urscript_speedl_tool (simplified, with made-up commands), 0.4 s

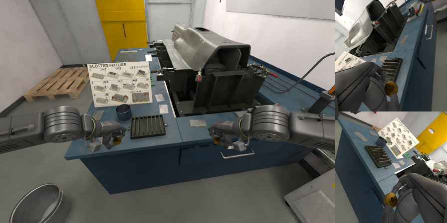R 184 391 289, 0 100 0, -50 0 87, 13, tips 14 21 91, 15 56 92, 6 37 53, -8 36 47, -18 35 42. L -185 392 287, 0 100 0, -50 0 -87, 13, tips 14 -21 91, 14 -55 92, 5 -38 52, -9 -36 47, -18 -35 43. Base. Head 0 40. Camera 1328, 0 65 76, 100 0 0

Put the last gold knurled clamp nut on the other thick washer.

right: speedl(in_tool([-0.001, -0.001, 0.000, 0.00, 0.00, 0.00]), a=5)
right: rq_move(255)
right: set_thumb([0.000, 0.000, 0.000])
right: set_index([0.000, 0.000, 0.000])
right: set_middle([0.000, 0.000, 0.000])
right: set_ring([0.000, 0.000, 0.000])
right: set_little([0.000, 0.000, 0.000])
left: speedl(in_tool([0.001, 0.000, 0.000, 0.00, 0.00, 0.00]), a=5)
left: rq_move(255)
left: set_thumb([0.000, 0.000, 0.000])
left: set_index([0.000, 0.000, 0.000])
left: set_middle([0.000, 0.000, 0.000])
left: set_ring([0.000, 0.000, 0.000])
left: set_little([0.000, 0.000, 0.000])
set_base([0.077, -0.293, 0.066])
set_head([0.00, 0.00])
